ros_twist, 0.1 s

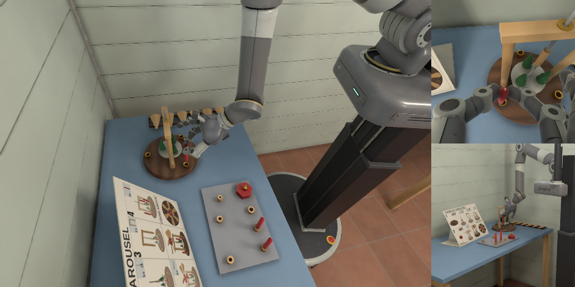R 623 64 154, 70 6 -71, 8 -100 0, 6, tips 0 -15 175, 30 95 176, 0 14 177, -30 95 176. Base. Camera 548 573 774, -4 -65 -76, -100 -1 6

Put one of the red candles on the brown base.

twist: {linear: {x: 0.004, y: -0.007, z: -0.040}, angular: {x: 0.00, y: 0.00, z: 0.00}}
gripper: {position: 0.000}
thumb: {thumb_x: 0.000, thumb_y: 0.000, thumb_z: 0.000}
index: {index_x: 0.000, index_y: 0.000, index_z: 0.000}
middle: {middle_x: 0.000, middle_y: 0.000, middle_z: 0.000}
ring: {ring_x: 0.000, ring_y: 0.000, ring_z: 0.000}
cmd_vel: {linear: {x: 0.000, y: 0.000}, angular: {z: 0.00}}
